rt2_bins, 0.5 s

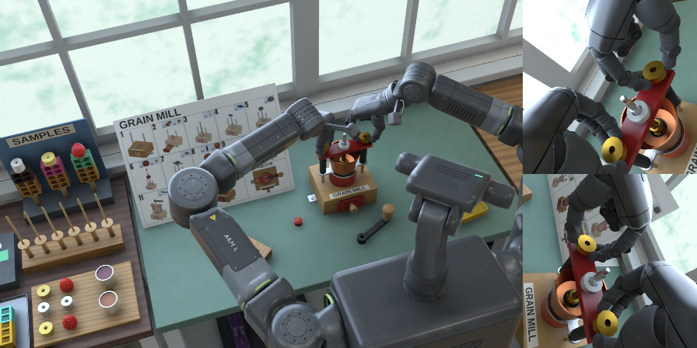R 550 -114 198, -1 1 -100, 64 77 0, 22, tips 14 27 124, 24 63 126, 6 64 125, -10 43 56, -22 42 51. L 552 -8 198, 0 -1 -100, -83 56 0, 21, tips 14 -26 124, 24 -62 125, 6 -63 125, -10 -43 56, -22 -42 51. Base. Camera -461 348 1387, 63 -12 -77, -27 -96 -7

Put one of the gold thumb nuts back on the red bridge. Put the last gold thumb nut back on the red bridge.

0 128 128 131 126 127 4 237 128 131 127 127 127 127 128 126 128 128 128 128 128 128 128 128 128 131 128 126 3 238 129 128 128 128 128 128 128 128 128 128 128 128 128 128 128 128 128 128
